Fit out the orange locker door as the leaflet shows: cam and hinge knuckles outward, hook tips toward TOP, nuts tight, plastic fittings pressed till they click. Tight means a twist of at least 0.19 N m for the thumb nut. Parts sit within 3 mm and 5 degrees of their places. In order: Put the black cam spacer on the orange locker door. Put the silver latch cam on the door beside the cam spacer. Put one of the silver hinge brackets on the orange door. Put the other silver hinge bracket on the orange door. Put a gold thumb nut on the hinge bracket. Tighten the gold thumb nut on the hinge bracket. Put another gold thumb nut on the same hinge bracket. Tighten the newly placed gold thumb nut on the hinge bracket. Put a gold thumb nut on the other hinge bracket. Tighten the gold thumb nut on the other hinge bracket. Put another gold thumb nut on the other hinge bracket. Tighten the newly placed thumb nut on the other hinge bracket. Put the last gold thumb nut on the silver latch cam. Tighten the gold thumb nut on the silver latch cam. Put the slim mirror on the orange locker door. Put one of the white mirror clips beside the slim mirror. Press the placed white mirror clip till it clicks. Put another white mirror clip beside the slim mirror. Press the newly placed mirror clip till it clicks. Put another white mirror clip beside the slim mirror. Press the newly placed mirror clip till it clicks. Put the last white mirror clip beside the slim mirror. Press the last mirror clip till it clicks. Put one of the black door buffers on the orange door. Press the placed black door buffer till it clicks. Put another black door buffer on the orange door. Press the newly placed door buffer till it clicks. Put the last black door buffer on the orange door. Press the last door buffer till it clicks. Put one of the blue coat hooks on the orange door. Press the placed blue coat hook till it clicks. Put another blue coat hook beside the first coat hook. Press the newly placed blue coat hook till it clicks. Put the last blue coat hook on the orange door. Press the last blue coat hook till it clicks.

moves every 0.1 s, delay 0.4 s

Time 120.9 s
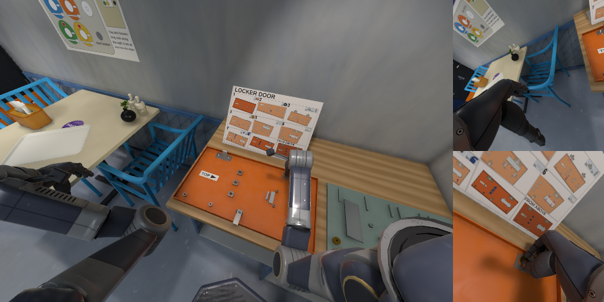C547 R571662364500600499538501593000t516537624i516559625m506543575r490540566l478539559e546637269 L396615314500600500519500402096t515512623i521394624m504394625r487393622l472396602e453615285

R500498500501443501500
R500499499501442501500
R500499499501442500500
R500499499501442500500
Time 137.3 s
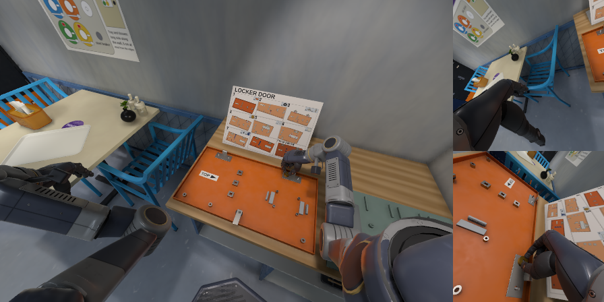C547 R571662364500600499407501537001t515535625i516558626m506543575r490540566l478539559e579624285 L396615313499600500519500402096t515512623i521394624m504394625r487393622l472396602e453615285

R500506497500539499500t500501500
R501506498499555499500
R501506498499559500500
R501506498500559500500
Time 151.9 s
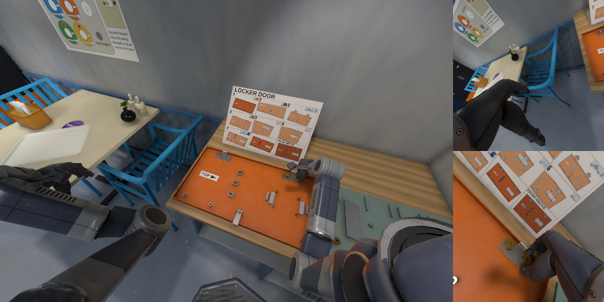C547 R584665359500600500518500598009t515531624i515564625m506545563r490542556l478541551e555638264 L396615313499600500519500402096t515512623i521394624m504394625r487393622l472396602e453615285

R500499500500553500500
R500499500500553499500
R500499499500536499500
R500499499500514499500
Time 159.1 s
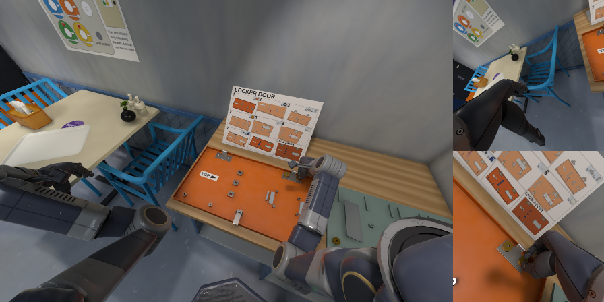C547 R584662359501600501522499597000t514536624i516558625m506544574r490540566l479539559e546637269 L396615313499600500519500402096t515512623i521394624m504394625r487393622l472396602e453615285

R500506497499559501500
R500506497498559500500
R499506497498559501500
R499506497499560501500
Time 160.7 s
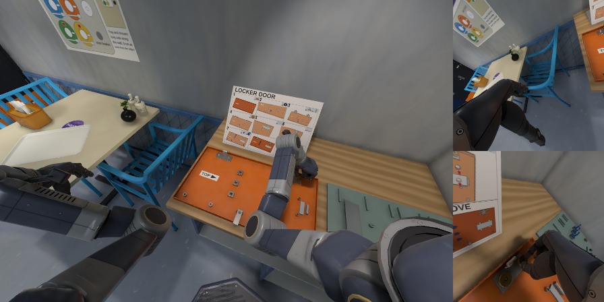C547 R584661359499600500598501522000t515535624i516558625m506544574r490540566l479539559e531630280 L396615313499600500519500402096t515512623i521394624m504394625r487393622l472396602e453615285

R500501499500451500500
R501505498500467501500
R500508499
R500507498500514500500
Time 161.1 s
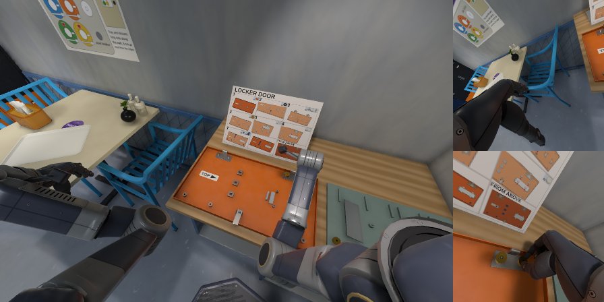C547 R584660359500600500550500587000t515535624i516558625m506544574r490540566l479539559e540636271 L396615313499600500519500402096t515512623i521394624m504394625r487393622l472396602e453615285

R500505497499536500500
R500505498499547501500e477496499
R501506498499552501500e471491511
R500506498499554500500i500501500e473487520
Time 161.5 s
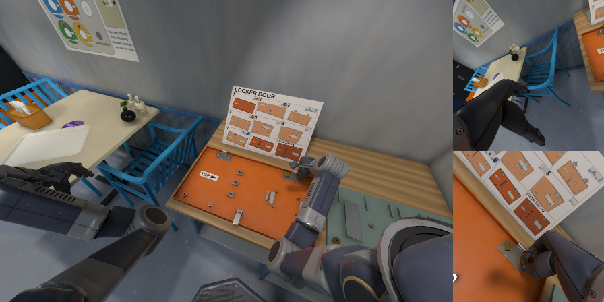C547 R584662359500600500513500599000t515535624i516557625m506544574r490540566l479539559e543636272 L396615313499600500519500402096t515512623i521394624m504394625r487393622l472396602e453615285

R500506497499557500500t501500500
R500506497499559501500
R500506497498559501500t501502500i500499500
R500506497498559500500t501507498i501493498m500500498r500500499l500500499
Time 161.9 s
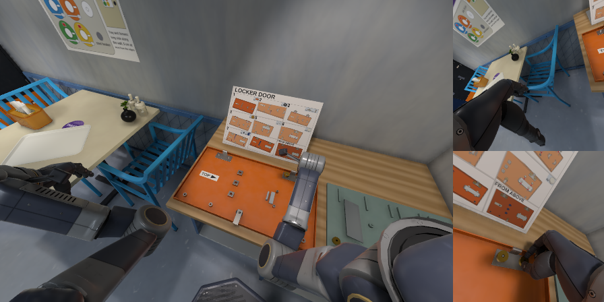C547 R584662360500600501569500572000t515535624i516558625m506544574r490540566l479539559e535634272 L396615314499600500519500402096t515512623i521394624m504394625r487393622l472396602e453615286

R500506497499560500500t501512496i502488496m500500497r500500497l500500497e506457555
R499505498499552501500t501513495i502487495m500500497
R499504498499529501500m500500497r500500497l501500497
Rm500500497r500500497
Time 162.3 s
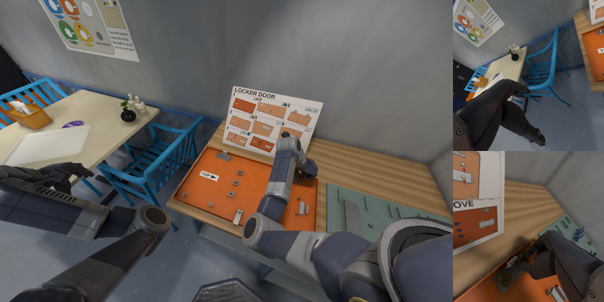C547 R584662359500600501600500494000t515536624i516558625m506544574r490540566l479539559e527624289 L396615314499600500519500402096t515512623i521394624m504394625r487393622l472396602e453615286

Rm500500497l500500498
R498504498499501500500m500500497r500500497l500500498
hold
Rm500500497r500501497l500501498
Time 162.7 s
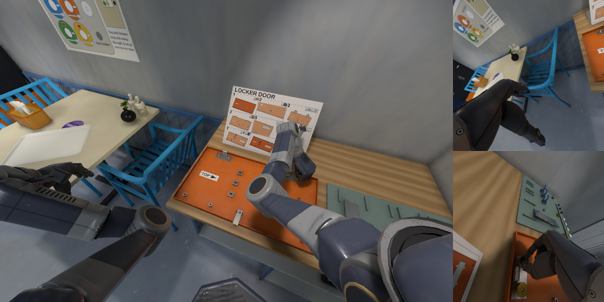C547 R584662359500600500573500432000t515536624i516557625m506544571r490540563l479539556e530609306 L396615313499600500519500402096t515512623i521394624m504394625r487393622l472396602e453615285

R499503498500493501500
R499499499500471501500m500500497l500501498
R499495499500451501500m500501498r499501498
R499495499500443500500e487535453
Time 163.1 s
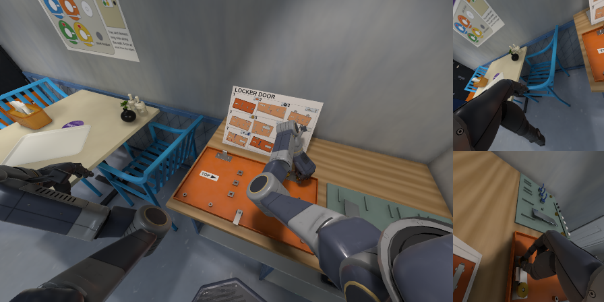C547 R584662359501600500572499431000t515536624i516557625m506544567r490540559l479539554e531609307 L396615313499600500519500402096t515512623i521394624m504394625r487393622l472396602e453615285

R499495499500442499500
R500497499500442499500t500506498i501492497m500500499r500502499l500501499
R501498499500443500500
R501499499501459500500l500501500
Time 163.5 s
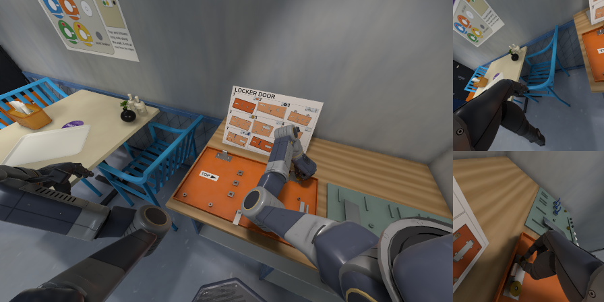C547 R584662358499600500594501465000t516537624i516558625m507544564r490541557l479541552e526618296 L396615313499600500519500402096t515512623i521394624m504394625r487393622l472396602e453615285

R501500499501483500500t499493503i499505502m500499508r500498508l501498507
hold
Rm500499507r500498506
R500499499500498500500r500500502
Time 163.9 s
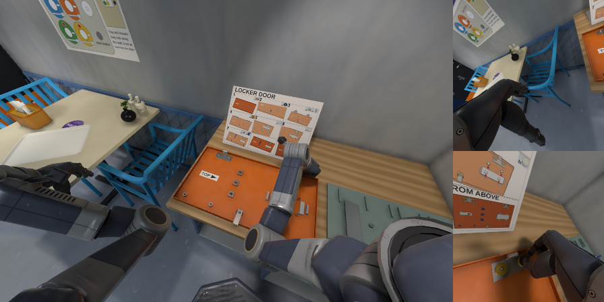C547 R584660359500600499583500556000t516543622i517553624m507545563r490543556l478542551e530632275 L396615313499600500519500402096t515512623i521394624m504394625r487393622l472396602e453615285

R500499499500481500500m500500502r500500502l500500502
R500500499500461500500m500500502r500500502
R501500499501452500500m500500502
R501500499501452500500m500500502r500499501
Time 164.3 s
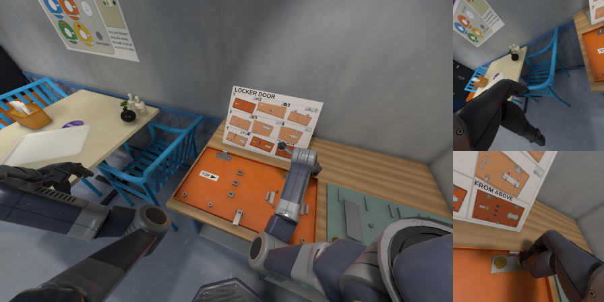C547 R584661359500600500578500563000t515537625i516558625m507543571r490541563l479540557e531632275 L396615313499600500519500402096t515512623i521394624m504394625r487393622l472396602e453615285

R500504499501468500500
R500508499501491500500
R499507498500517500500
R500505497499537501500e484500492
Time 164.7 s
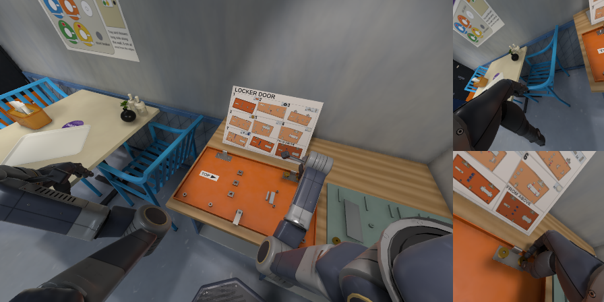C547 R584661359500600500540500592000t515536625i516558626m507543573r490541565l479539559e537634273 L396615313499600500519500402096t515512623i521394624m504394625r487393622l472396602e453615285

R500505498499547501500t502499500e476495499
R500506498499551500500e475491507
R500506497499552500500t502498500i500499500e475486517
R500506497499555501500t502498500e476480530
